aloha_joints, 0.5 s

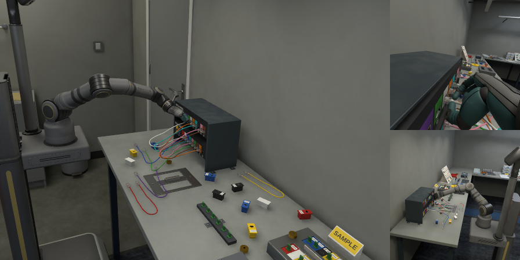R joints 48 57 63 86 64 -75 -29, 635 -199 186, 62 -20 -76, -11 -98 17, 2, tips 15 28 90, 15 47 93, 5 38 53. Torso joints 586. Base. Camera -11 -1476 706, 44 82 -36, 89 -45 5
[0.843, 0.997, 1.106, 1.497, 1.116, -1.301, -0.512, 0.02, 0.015, 0.028, 0.090, 0.015, 0.047, 0.093, 0.005, 0.038, 0.053, 0.586, 0.000, 0.000, 0.000]

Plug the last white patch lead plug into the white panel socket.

[0.839, 1.001, 1.103, 1.492, 1.114, -1.303, -0.509, 0.14, 0.015, 0.023, 0.090, 0.014, 0.058, 0.092, 0.005, 0.037, 0.058, 0.586, 0.000, 0.000, 0.000]
